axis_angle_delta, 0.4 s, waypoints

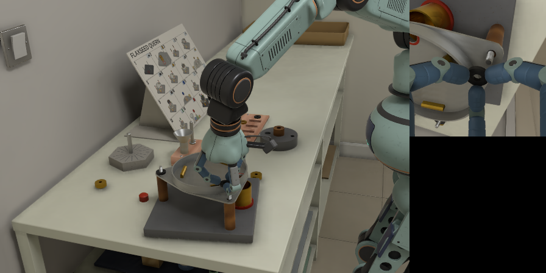R 378 517 130, 12 -20 -97, 35 93 -15, 17, tips 0 -18 132, 15 8 133, -13 6 133. Base. Camera 88 1356 647, 33 -85 -41, -94 -34 -5

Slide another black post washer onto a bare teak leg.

position: -1.2 0.7 -0.9; rotation: 0.90 -0.42 0.14 3.7; gripper: 0.2; thumb: 0.0 0.4 -0.2; index: -0.1 -0.3 -0.1; middle: 0.2 -0.2 -0.1
base: 0.0 0.0 0.0
